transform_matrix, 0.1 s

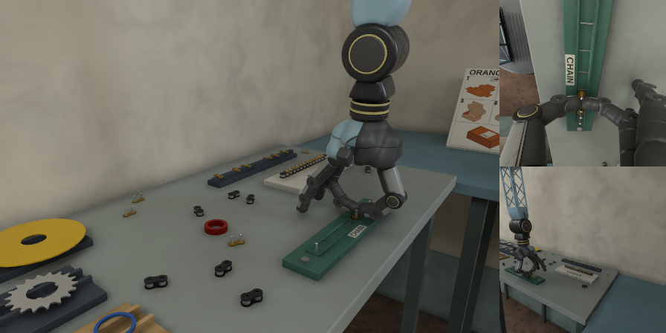R 484 -49 886, 6 -9 -99, 100 7 5, 0, tips 0 -13 158, 30 95 177, 0 8 159, -30 94 176. Camera 221 524 1159, 65 -70 -30, -74 -68 0
matrix: -0.066 0.996 0.061 0.484 0.994 0.071 -0.087 -0.049 -0.091 0.055 -0.994 0.886; gripper: 0.000; thumb: 0.000 -0.013 0.158; index: 0.030 0.095 0.177; middle: 0.000 0.008 0.159; ring: -0.030 0.094 0.176

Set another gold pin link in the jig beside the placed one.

matrix: -0.066 0.996 0.062 0.484 0.994 0.071 -0.088 -0.047 -0.092 0.055 -0.994 0.883; thumb: 0.000 -0.010 0.156; middle: 0.000 0.003 0.157
